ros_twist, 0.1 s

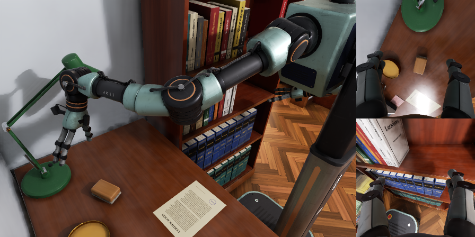R 297 -249 888, 83 33 -45, 32 -94 -11, 126, tips 0 -75 146, 12 74 147, -12 74 147. L 396 759 993, 0 24 -97, 55 -81 -20, 126, tips 0 75 145, 12 -74 147, -12 -74 147. Camera -267 877 1547, 63 -52 -58, -62 -78 3

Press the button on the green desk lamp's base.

right_twist: {linear: {x: 0.007, y: -0.002, z: -0.082}, angular: {x: 0.00, y: 0.00, z: 0.00}}
right_gripper: {position: 0.126}
right_thumb: {thumb_x: 0.000, thumb_y: 0.000, thumb_z: 0.000}
right_index: {index_x: 0.000, index_y: 0.000, index_z: 0.000}
right_middle: {middle_x: 0.000, middle_y: 0.000, middle_z: 0.000}
left_twist: {linear: {x: 0.000, y: 0.000, z: 0.000}, angular: {x: 0.00, y: 0.00, z: 0.00}}
left_gripper: {position: 0.126}
left_thumb: {thumb_x: 0.000, thumb_y: 0.000, thumb_z: 0.000}
left_index: {index_x: 0.000, index_y: 0.000, index_z: 0.000}
left_middle: {middle_x: 0.000, middle_y: 0.000, middle_z: 0.000}
